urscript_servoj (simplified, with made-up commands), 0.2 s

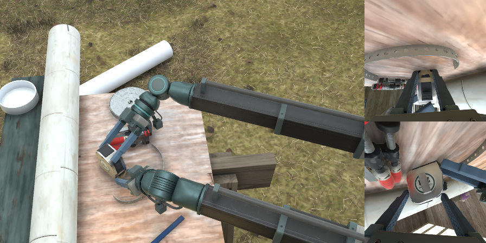R joints -2 194 227 60 -68 -53, 954 60 69, 35 82 -46, -76 53 38, 76. L joints 0 123 160 25 -47 -33, 895 94 19, 68 -31 -67, 40 92 -1, 34. Torso joints 429. Camera 496 651 1070, 23 -59 -77, -93 -36 0
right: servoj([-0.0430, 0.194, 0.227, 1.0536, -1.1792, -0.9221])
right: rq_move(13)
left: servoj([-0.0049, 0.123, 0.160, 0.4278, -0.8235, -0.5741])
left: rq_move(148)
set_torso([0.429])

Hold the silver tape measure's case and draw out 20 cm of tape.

right: servoj([-0.0437, 0.195, 0.227, 1.0479, -1.1782, -0.9229])
right: rq_move(22)
left: servoj([-0.0051, 0.124, 0.161, 0.4302, -0.8202, -0.5767])
left: rq_move(255)
